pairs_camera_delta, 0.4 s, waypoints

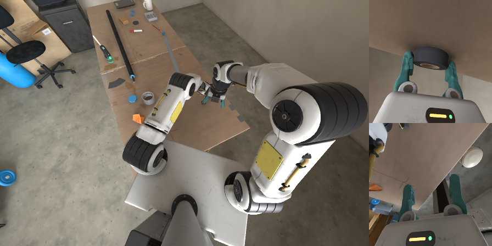R 143 -100 647, 0 44 90, 95 29 -14, 72. L 197 -219 964, 43 -6 90, -73 -62 30, 64. Camera 791, 0 -44 -90

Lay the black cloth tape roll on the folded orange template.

R: position x=+0 y=+0 z=+0 | L: position x=-26 y=-10 z=-61 rotation rx=-0.4 ry=-0.3 rz=-0.6 grip=-8
